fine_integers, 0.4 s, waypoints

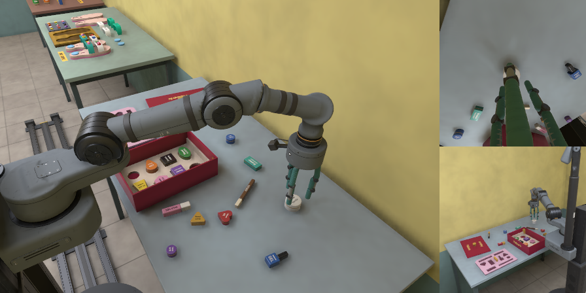R 682 -197 63, -2 0 -100, -19 -98 1, 60. Base. Camera 152 -615 755, 41 66 -63, 85 -53 0
68172,-19730,6264,31230,-2960,-264,6009,0,0,0

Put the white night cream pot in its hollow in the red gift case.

68328,-19558,3357,31210,-2973,-101,6009,0,0,5
